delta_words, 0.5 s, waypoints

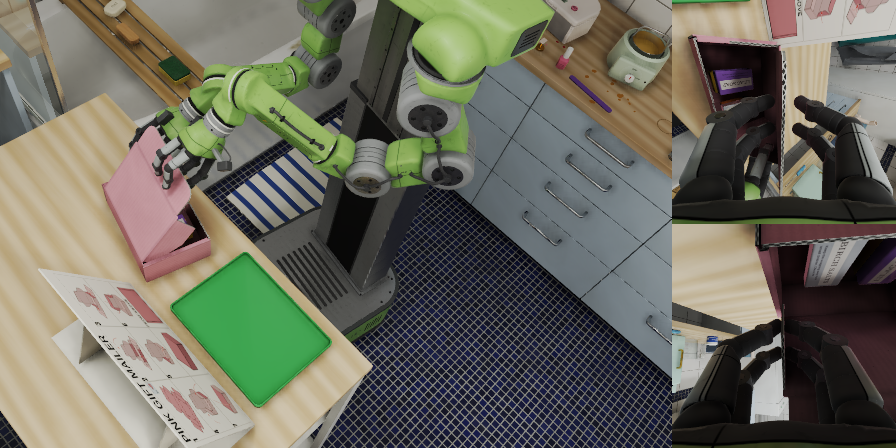R -262 1180 862, -68 62 -39, 49 -2 -87, 0, tips 19 -7 146, 18 6 146, -18 6 146, -18 -8 146. L -174 1088 753, -56 75 -34, -64 -66 -39, 20, tips 18 18 146, 18 -18 147, -18 -18 147, -18 18 147. Base. Camera 2157, 13 84 52, 99 -15 0

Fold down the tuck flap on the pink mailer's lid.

R right 0 tipaway 0t500515492i500480490m500481490r500517492 L left 5 down 10 near 4 tipnear 1 tipleft 1 close 17t500492500i500510500m500509500r500491500
